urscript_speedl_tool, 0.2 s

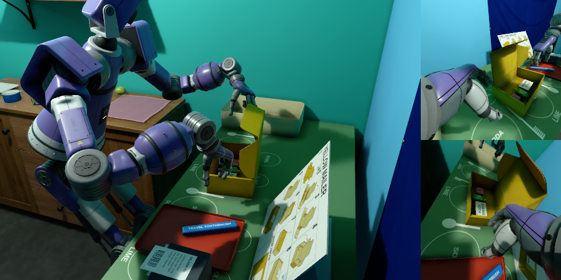R 4 588 859, -10 99 -9, 67 13 73, 55, tips 14 12 125, 24 82 126, 6 82 126, -10 40 66. L 108 540 1242, -22 85 -48, -73 18 66, 70, tips 15 -4 124, 24 -89 126, 7 -90 125, -10 -40 66. Base. Camera 1461, -1 47 88, 100 2 0

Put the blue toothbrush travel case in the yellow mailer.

speedl(in_tool([-0.047, -0.073, 0.028, -0.05, -0.06, -0.69]), a=5) # right
rq_move(107) # right
set_thumb([0.000, 0.000, 0.000]) # right
set_index([0.000, 0.000, 0.000]) # right
set_middle([0.000, 0.000, 0.000]) # right
set_ring([0.000, 0.000, 0.000]) # right
speedl(in_tool([0.000, 0.000, 0.000, 0.00, 0.00, 0.00]), a=5) # left
rq_move(69) # left
set_thumb([0.000, 0.000, 0.000]) # left
set_index([0.000, 0.000, 0.000]) # left
set_middle([0.000, 0.000, 0.000]) # left
set_ring([0.000, 0.000, 0.000]) # left
set_base([0.000, 0.000, 0.00])
